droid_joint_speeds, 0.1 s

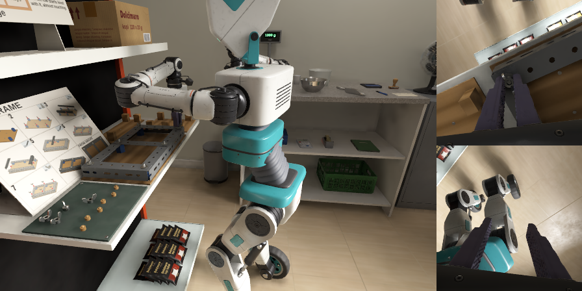R joints 100 81 -73 131 -52 110 -91, 231 -294 107, -26 14 -96, -49 -87 0, 56. L joints 95 20 -80 102 98 -101 -92, 400 42 64, 0 1 -100, -9 100 1, 14. Torso joints 316. Base. Camera -322 892 435, 47 -79 -40, -86 -51 -1

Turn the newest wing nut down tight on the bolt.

[-0.01, 0.02, -0.01, 0.01, -0.02, -0.02, -0.02, 0.56, -0.07, -0.03, 0.05, -0.02, -0.04, -0.06, -2.04, 1.00, 0.008, 0.000, 0.000, 0.00]
